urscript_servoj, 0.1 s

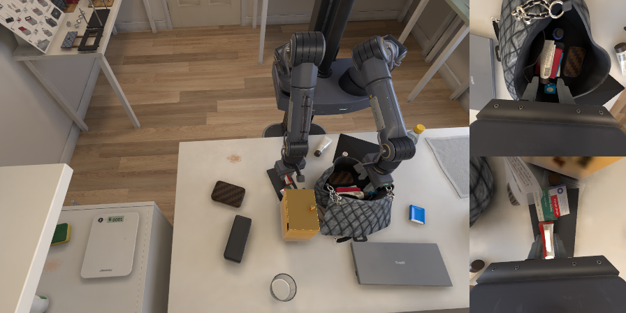R joints -10 50 -23 100 -5 30 -16, 476 -235 779, 0 -1 -100, 28 -96 1, 21. L joints -49 77 -67 67 -132 -71 89, 572 22 891, 0 -1 -100, -100 -8 0, 38. Torso joints 505. Base. Camera 962 -458 1746, -52 1 -85, 4 100 -1
servoj([-0.1800, 0.8798, -0.4050, 1.7519, -0.0936, 0.5186, -0.2859]) # right
rq_move(207) # right
servoj([-0.8637, 1.3369, -1.1644, 1.1765, -2.3088, -1.2402, 1.5462]) # left
rq_move(167) # left
set_torso([0.505])
set_base([0.000, 0.000, 0.0000])

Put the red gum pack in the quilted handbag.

servoj([-0.2427, 0.7907, -0.4059, 1.7647, -0.1232, 0.6104, -0.3022]) # right
rq_move(214) # right
servoj([-0.9877, 1.2598, -1.2052, 1.3280, -2.2890, -1.2375, 1.6279]) # left
rq_move(149) # left
set_base([0.000, 0.000, -0.0002])
